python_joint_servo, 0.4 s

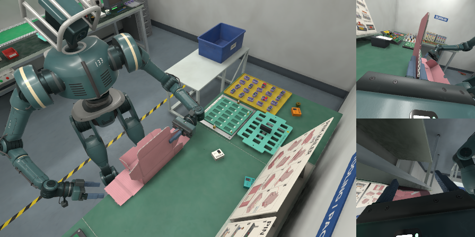R joints -6 44 -19 98 95 -52 69, 378 -191 771, 26 78 -56, -89 -2 -45, 95. L joints 5 35 -4 93 123 -69 -84, 445 186 951, 27 -96 0, -96 -27 1, 2. Torso joints 420. Base. Camera 991 -72 1755, -58 33 -74, 55 84 -6
right.servo_j([-0.098, 0.768, -0.332, 1.714, 1.663, -0.901, 1.211])
right.gripper.move(0.095)
left.servo_j([0.081, 0.604, -0.076, 1.628, 2.150, -1.206, -1.475])
left.gripper.move(0.002)
torso.move(0.420)
base.move(0.000, 0.000, 0.000)

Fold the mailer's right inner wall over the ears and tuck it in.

right.servo_j([-0.130, 0.775, -0.362, 1.837, 1.568, -0.839, 1.343])
left.servo_j([0.075, 0.601, -0.086, 1.611, 2.150, -1.207, -1.450])
left.gripper.move(0.000)
